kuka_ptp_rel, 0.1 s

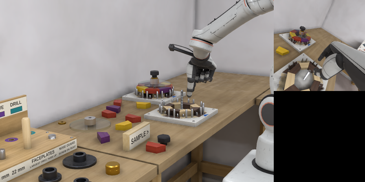R joints 25 -6 127 -65 39 85, 508 -302 101, 22 -9 -97, 24 -96 14, 21, tips 22 38 176, 22 98 178, 9 63 94, -14 58 83, -32 59 75. Torso joints 398. Base. Camera -227 1308 503, 52 -83 -22, -85 -53 -1

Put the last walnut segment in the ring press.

PTP_REL {A1 1.67, A2 -0.62, A3 -0.83, A4 6.75, A5 -1.41, A6 -9.33}
GRIP(21.5)
SET_middle({middle_x 0.0, middle_y 0.0, middle_z 1.1})
SET_little({little_x -0.1, little_y -0.2, little_z 1.4})
